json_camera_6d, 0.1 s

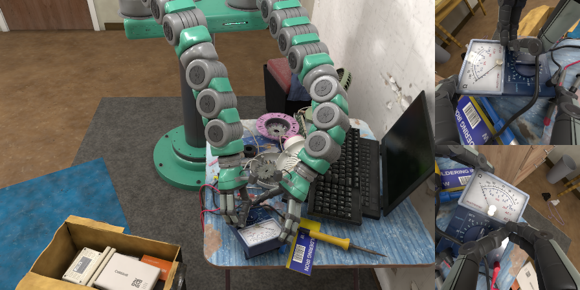R 59 200 897, 17 98 7, -67 17 -72, 0, tips 0 -6 143, 12 5 145, -12 9 146. L 140 202 924, -56 82 14, -34 -38 86, 126, tips 0 85 139, 12 -82 142, -12 -84 141. Camera 808, -1 -76 -65
{"right": {"position": [0.059, 0.200, 0.897], "rotation": [0.719, -0.077, -0.690, -0.673, 0.172, -0.720], "gripper": 0.000, "thumb": [0.000, -0.006, 0.143], "index": [0.012, 0.005, 0.145], "middle": [-0.012, 0.009, 0.146]}, "left": {"position": [0.140, 0.202, 0.924], "rotation": [-0.755, -0.438, -0.487, -0.337, -0.378, 0.862], "gripper": 0.126, "thumb": [0.000, 0.085, 0.139], "index": [0.012, -0.082, 0.142], "middle": [-0.012, -0.084, 0.141]}}

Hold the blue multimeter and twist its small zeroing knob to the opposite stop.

{"right": {"position": [0.060, 0.203, 0.900], "rotation": [0.881, -0.188, -0.434, -0.400, 0.192, -0.896], "gripper": 0.000, "thumb": [0.000, -0.005, 0.143], "index": [0.012, 0.005, 0.145], "middle": [-0.012, 0.005, 0.145]}, "left": {"position": [0.139, 0.203, 0.925], "rotation": [-0.759, -0.443, -0.477, -0.329, -0.372, 0.868], "gripper": 0.126, "thumb": [0.000, 0.061, 0.149], "index": [0.012, -0.061, 0.149], "middle": [-0.012, -0.062, 0.149]}}
